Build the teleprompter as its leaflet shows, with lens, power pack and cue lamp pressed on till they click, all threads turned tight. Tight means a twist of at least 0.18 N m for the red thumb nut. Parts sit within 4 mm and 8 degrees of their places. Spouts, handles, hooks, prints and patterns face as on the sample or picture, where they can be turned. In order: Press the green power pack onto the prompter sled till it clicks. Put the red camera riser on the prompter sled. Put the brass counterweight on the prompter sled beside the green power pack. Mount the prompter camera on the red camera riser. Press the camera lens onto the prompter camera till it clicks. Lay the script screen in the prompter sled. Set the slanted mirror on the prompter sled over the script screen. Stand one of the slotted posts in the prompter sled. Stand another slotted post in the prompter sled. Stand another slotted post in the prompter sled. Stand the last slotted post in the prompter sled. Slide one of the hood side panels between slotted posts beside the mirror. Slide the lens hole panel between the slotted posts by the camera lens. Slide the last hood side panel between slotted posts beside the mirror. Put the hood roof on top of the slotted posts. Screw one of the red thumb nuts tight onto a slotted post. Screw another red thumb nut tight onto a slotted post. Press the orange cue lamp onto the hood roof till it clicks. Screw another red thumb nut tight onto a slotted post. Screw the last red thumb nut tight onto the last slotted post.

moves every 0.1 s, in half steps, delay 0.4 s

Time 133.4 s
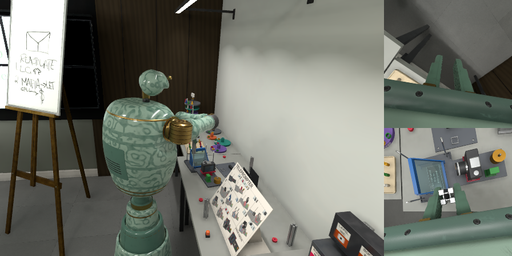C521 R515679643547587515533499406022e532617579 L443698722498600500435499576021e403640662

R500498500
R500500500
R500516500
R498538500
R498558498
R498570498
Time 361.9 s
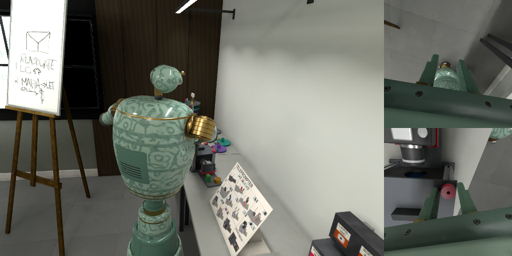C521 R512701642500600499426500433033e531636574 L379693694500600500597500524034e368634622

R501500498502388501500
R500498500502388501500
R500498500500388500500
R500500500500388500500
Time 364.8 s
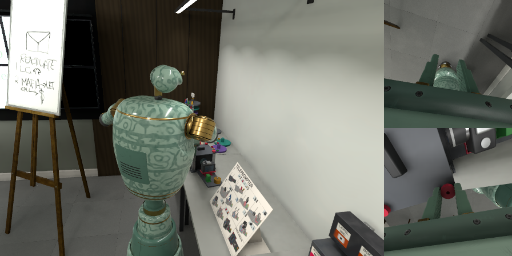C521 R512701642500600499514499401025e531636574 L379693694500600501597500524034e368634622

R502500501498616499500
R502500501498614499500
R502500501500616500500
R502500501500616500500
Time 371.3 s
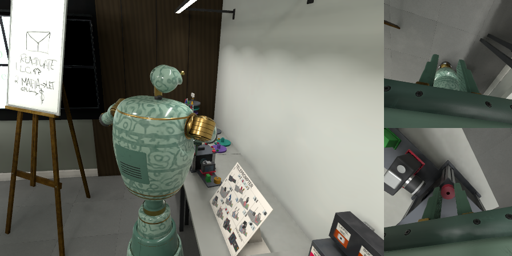C521 R512702642500600499404500529024e531636573 L379693694500600501597500524034e368634622

R504500502500604500500
R504500502500604500500e502500501
R504500502500604500500
R504500502500598500510
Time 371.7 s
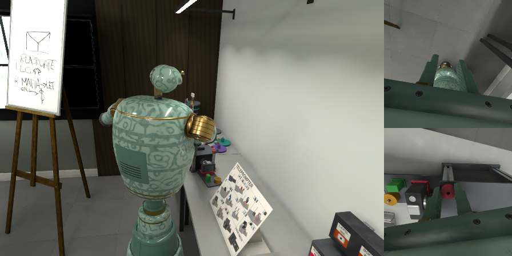C521 R512702642500600499451501587024e530637573 L378693694500600501597500524034e368634622

R504500500500566500500
R501500498500522500500
R498498499500462500500
R498498499500414500500
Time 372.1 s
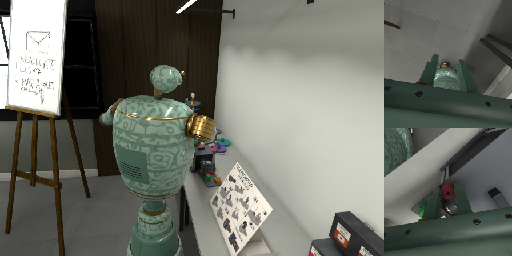C521 R512702642500600499532501595034e530637573 L379693694500600501597500524034e368634622

R500498500500390500500
R501500498500386500500
R500500500500386500500
R500498500500386500500e506492502
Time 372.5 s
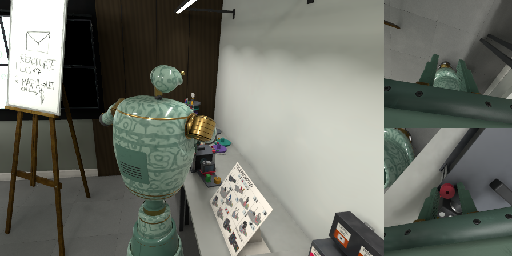C521 R513702642500600499524501597034e530637573 L379693694500600501597500524034e368634622

R500498500500386500500
R501500498500386500500
R499500497500386500500
R499498497500388500500
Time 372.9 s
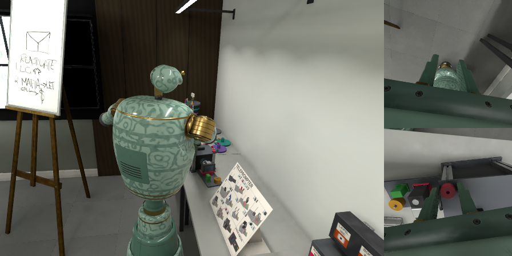C521 R513702642500600499445501584034e530637573 L379693694500600501597500524034e368634622

R500498500500388500500
R500500500500386500500
R500500500500386500500
R501498498500388500500
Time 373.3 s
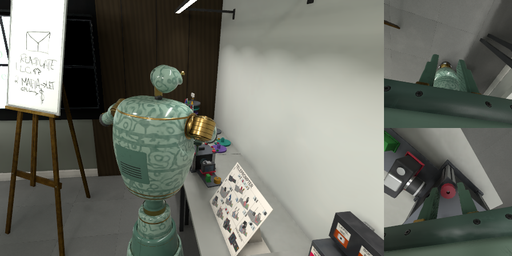C521 R512702642500600499401501516034e530636574 L379693694500600500597500524034e368634622

R501498498500388500500
R501500498500386500500e504492502
R500500500500386500500
R502498501500386500500
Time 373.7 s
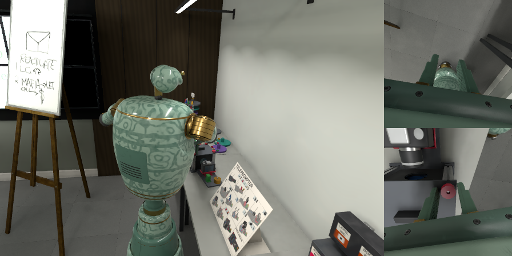C521 R512702642500600499428500431034e531636574 L379693694500600500597500524034e368634622

R498500499500386500500
R500498500500386500500
R501500498500386500500
R501498498500386500500
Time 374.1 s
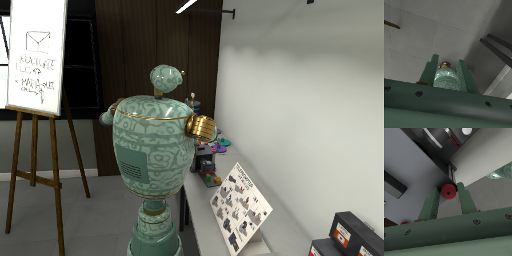C521 R513702642500600499502499400034e531635574 L379693694500600501597500524034e368634622

R501500498500388500500
R500498500500386500500
R498500499500386500500
R498500499499388502500
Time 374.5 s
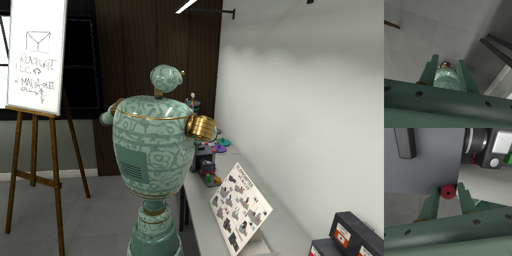C521 R513702642500600499575499434034e531635574 L379693694500600500597500524034e368634622

R500500500499386502500e504494502
R500498500502394501500
R501498498502424501500
R501498498500458500479
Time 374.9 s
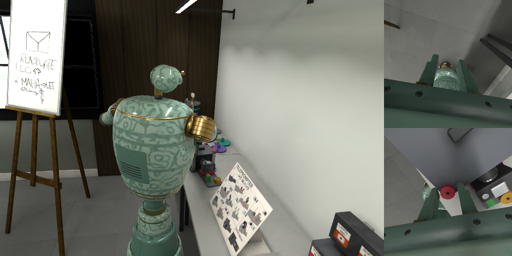C521 R512702642501600499600499501034e531635574 L379693694500600500597500524034e368634622

R501500498500482500500
R500500500500494500500
hold
hold
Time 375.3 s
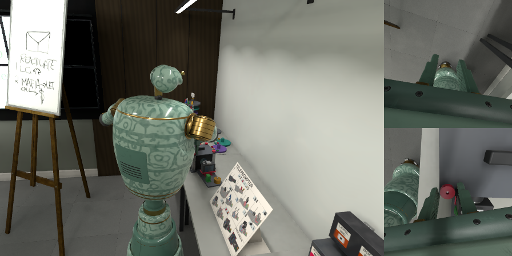C521 R513702642500600499580501561034e532635574 L379693694500600500597500524034e368634622

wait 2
R502500501500544500500
R502500501500590500500
R502500501500610500500
R502500501500610500500
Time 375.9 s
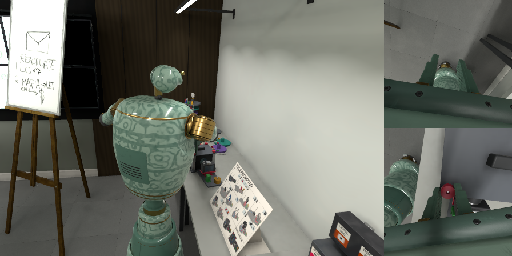C521 R512702642500600499576501565024e532635574 L379693694500600501597500524034e368634622

R502500501500610500500
R502500501498612499500e497496501
R502500501498612499500
R502500501500612500500
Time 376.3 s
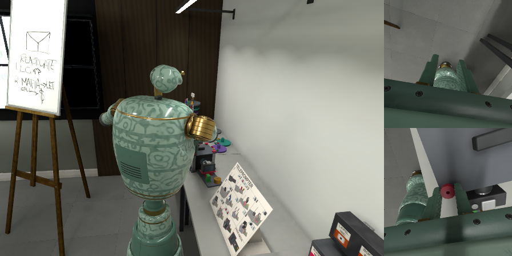C521 R512702642500600499600500510024e531635574 L379693694500600501597500524034e368634622

R502500501500612500500
R502500501498612499500
R502500501498612499500e497494501
R502500501498612499500
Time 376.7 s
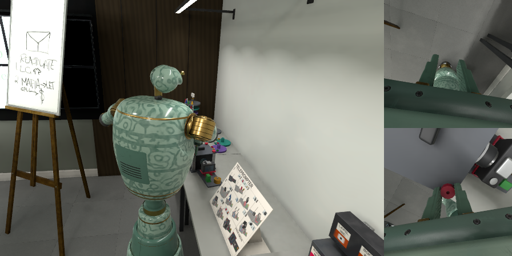C521 R512702642500600499582500443024e531635574 L379693694500600501597500524034e368634622

R502500501498612499500
R502500501498612499500
R502500501498612499500
R502500501498612499500
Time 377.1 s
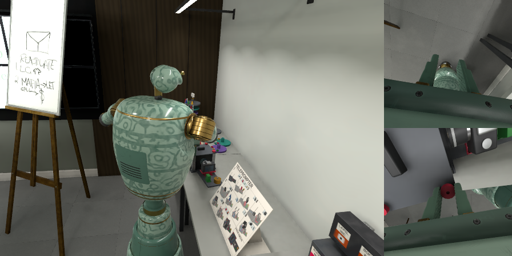C521 R512702642500600499516499401024e531635574 L379693694500600501597500524034e368634622

R503500499498612499500
R503500499499612502500e501498503
R502500501499612502500
R502500501499612502500
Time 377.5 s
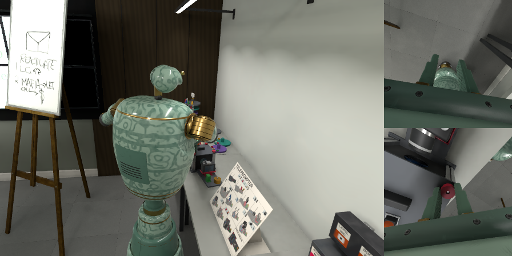C521 R512702642500600500440500420024e531636574 L379693694500600501597500524034e368634622

R500500500499612502500
R500500500499608502500
R500500500499590502500
R500500500499572502500
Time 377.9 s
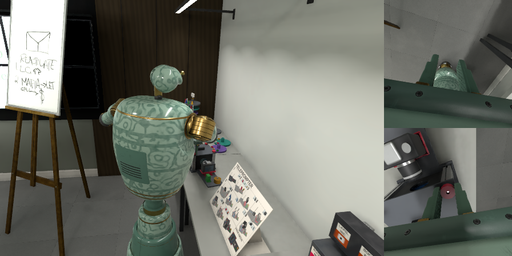C521 R512702642500600499401500487024e531636574 L379693694500600501597500524034e368634622

R500500500499560502500
R500500500500558500500e504496500
R500500500500558500500
R502500501500560500500
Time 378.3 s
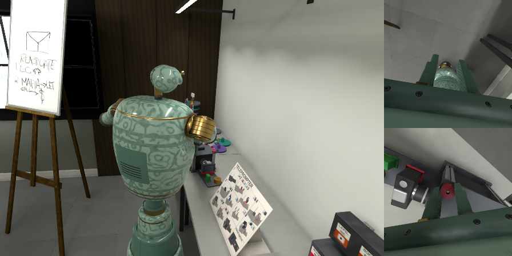C521 R512702642501600499418501558024e530637573 L379693694500600501597500524034e368634622

R502500501500558500500
R502500501500556500500
R500500500500544500500
R500500500500482500500
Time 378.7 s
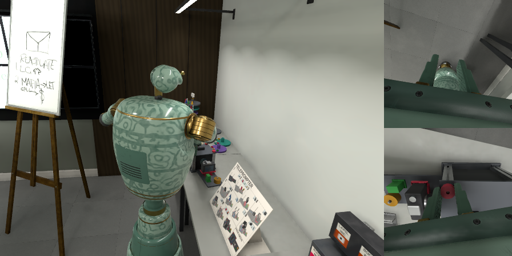C521 R512702642500600499449501586024e530636574 L379693694500600501597500524034e368634622

R500500500500466500500
hold
hold
hold
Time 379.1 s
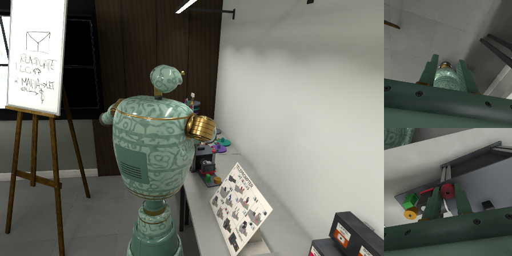C521 R512702642500600499483501599024e530637573 L379693694500600501597500524034e368634622

R500500500500498500510
hold
hold
hold
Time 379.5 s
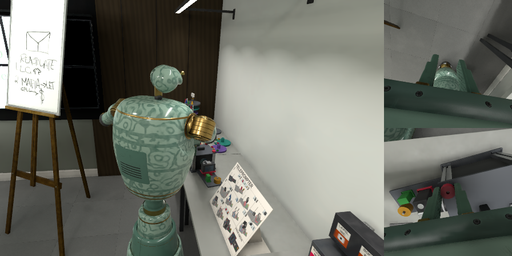C521 R512702642500600499470501595024e530637574 L379693694500600501597500524034e368634622

R501488498
R501472498
R497450492
R492432479
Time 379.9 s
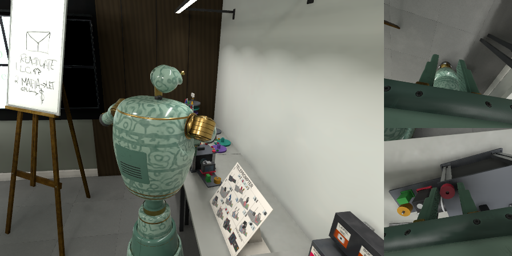C521 R512702642500600498469502595034e529636574 L379693694500600500597500524034e368634622

R486428466500500500540
R482434455500500500540e545498486
R482446455498500499539
R485458463
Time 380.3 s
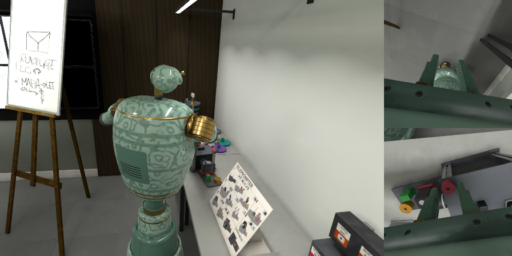C521 R512696642500600499469501595034e532636573 L379693694500600500597500524034e368634622

R489474476
R495488487
hold
hold
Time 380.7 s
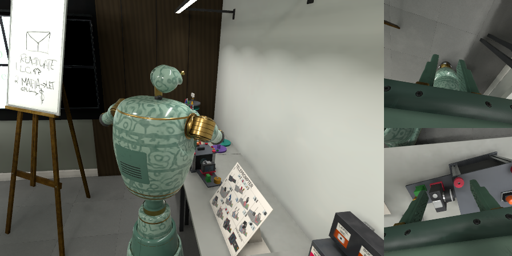C521 R509683634500600499469501595089e541636570 L379693694500600500597500524034e368634622

hold
hold
hold
hold
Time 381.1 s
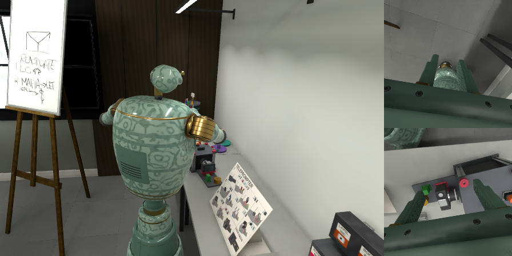C521 R507680631500600499469501595089e543635570 L379693694500600500597500524034e368634622

hold
hold
hold
hold
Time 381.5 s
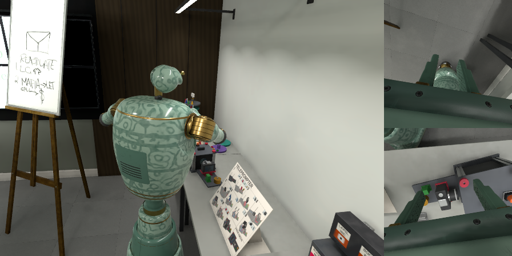C521 R507680631500600498469502595089e543635570 L379693694500600500597500524034e368634622

hold
hold
hold
hold
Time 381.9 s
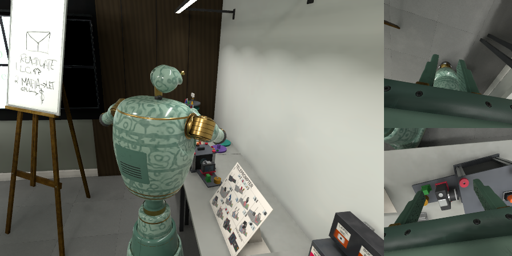C521 R507680631500600498469502595089e543635570 L379693694500600500597500524034e368634622

done
